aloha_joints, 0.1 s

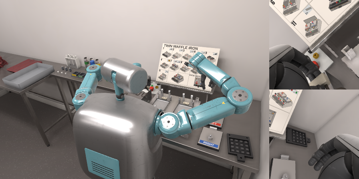R joints 128 59 -93 112 74 -105 85, 491 -338 292, -1 0 -100, 77 -64 0, 31, tips 15 24 124, 21 70 125, 4 70 125. L joints 104 29 -93 97 60 -75 70, 584 92 151, 1 0 -100, -100 5 -1, 14, tips 15 -33 123, 23 -62 125, 8 -62 124. Torso joints 282. Base. Camera -520 -411 909, 74 41 -54, 43 -90 -9
[1.816, 0.504, -1.620, 1.697, 1.048, -1.302, 1.227, 0.14, 0.015, -0.033, 0.123, 0.023, -0.062, 0.125, 0.008, -0.062, 0.124, 2.232, 1.038, -1.624, 1.957, 1.300, -1.834, 1.484, 0.33, 0.015, 0.024, 0.124, 0.021, 0.070, 0.125, 0.004, 0.070, 0.125, 0.282, 0.000, 0.000, 0.000]

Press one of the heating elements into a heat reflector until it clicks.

[1.856, 0.326, -1.598, 1.621, 1.065, -1.437, 1.377, 0.00, 0.020, -0.068, 0.105, 0.021, -0.043, 0.117, 0.006, -0.045, 0.116, 2.230, 1.039, -1.625, 1.957, 1.299, -1.832, 1.484, 0.33, 0.015, 0.023, 0.124, 0.021, 0.070, 0.125, 0.004, 0.070, 0.125, 0.283, 0.000, 0.000, 0.000]
